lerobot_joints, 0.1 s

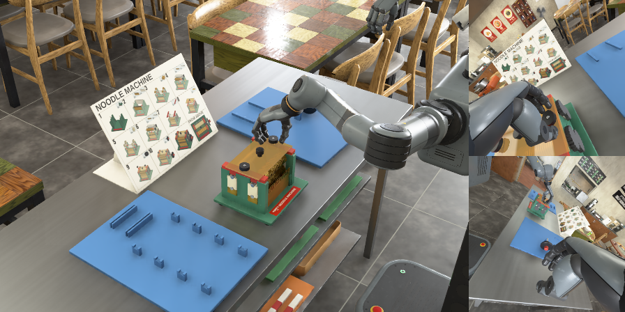R joints 131 110 -113 106 139 -80 -51, 468 -358 280, 0 -1 -100, 33 94 -1, 31, tips 17 23 123, 26 70 125, 6 70 125, -15 70 121. L joints 100 112 -102 140 66 -58 68, 500 316 169, -1 -3 -100, -98 -19 2, 36, tips 17 -21 123, 26 -73 125, 6 -73 125, -15 -73 121. Torso joints 577. Base. Camera -263 1582 1172, 47 -66 -59, -81 -58 0
{"right_j1.pos": 130.7, "right_j2.pos": 109.6, "right_j3.pos": -113.1, "right_j4.pos": 105.7, "right_j5.pos": 138.7, "right_j6.pos": -79.6, "right_j7.pos": -51.4, "right_grip.pos": 32, "right_thumb_x.pos": 16.7, "right_thumb_y.pos": 23.2, "right_thumb_z.pos": 123.3, "right_index_x.pos": 25.7, "right_index_y.pos": 70.4, "right_index_z.pos": 124.5, "right_middle_x.pos": 5.6, "right_middle_y.pos": 70.3, "right_middle_z.pos": 124.7, "right_ring_x.pos": -14.7, "right_ring_y.pos": 70.4, "right_ring_z.pos": 121.2, "left_j1.pos": 99.6, "left_j2.pos": 112.2, "left_j3.pos": -102.2, "left_j4.pos": 140.1, "left_j5.pos": 66.5, "left_j6.pos": -57.8, "left_j7.pos": 68.2, "left_grip.pos": 37, "left_thumb_x.pos": 17.0, "left_thumb_y.pos": -20.6, "left_thumb_z.pos": 123.2, "left_index_x.pos": 25.9, "left_index_y.pos": -73.2, "left_index_z.pos": 124.9, "left_middle_x.pos": 5.6, "left_middle_y.pos": -73.0, "left_middle_z.pos": 124.8, "left_ring_x.pos": -14.9, "left_ring_y.pos": -73.1, "left_ring_z.pos": 121.3, "t1.pos": 577.4, "forward.pos": 0.0, "left.pos": 0.0, "turn_left.pos": 0.0}

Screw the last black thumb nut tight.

{"right_j1.pos": 130.7, "right_j2.pos": 109.6, "right_j3.pos": -113.1, "right_j4.pos": 105.6, "right_j5.pos": 138.8, "right_j6.pos": -79.6, "right_j7.pos": -51.5, "right_grip.pos": 32, "right_thumb_x.pos": 16.7, "right_thumb_y.pos": 23.4, "right_thumb_z.pos": 123.3, "right_index_x.pos": 25.7, "right_index_y.pos": 70.5, "right_index_z.pos": 124.0, "right_middle_x.pos": 5.6, "right_middle_y.pos": 69.9, "right_middle_z.pos": 124.7, "right_ring_x.pos": -14.6, "right_ring_y.pos": 69.9, "right_ring_z.pos": 121.2, "left_j1.pos": 107.8, "left_j2.pos": 104.0, "left_j3.pos": -109.7, "left_j4.pos": 139.8, "left_j5.pos": 62.7, "left_j6.pos": -75.4, "left_j7.pos": 98.3, "left_grip.pos": 38, "left_thumb_x.pos": 17.1, "left_thumb_y.pos": -20.4, "left_thumb_z.pos": 123.2, "left_index_x.pos": 26.5, "left_index_y.pos": -73.2, "left_index_z.pos": 124.9, "left_middle_x.pos": 5.6, "left_middle_y.pos": -73.1, "left_middle_z.pos": 124.8, "left_ring_x.pos": -15.0, "left_ring_y.pos": -72.5, "left_ring_z.pos": 121.2, "t1.pos": 577.1, "forward.pos": 0.0, "left.pos": 0.0, "turn_left.pos": 0.0}
